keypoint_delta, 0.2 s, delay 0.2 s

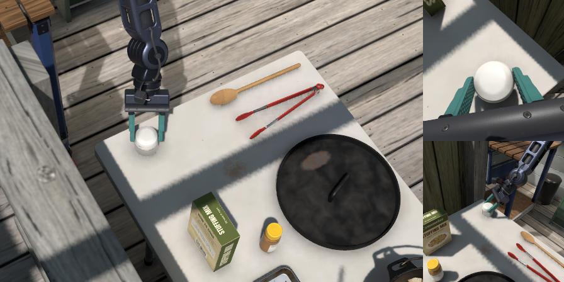R -8 1590 890, 3 77 -64, -100 -1 -6, 61. Camera 1642, 9 87 48, 99 -10 0

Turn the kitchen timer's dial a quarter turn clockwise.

R529506496430500482458501536
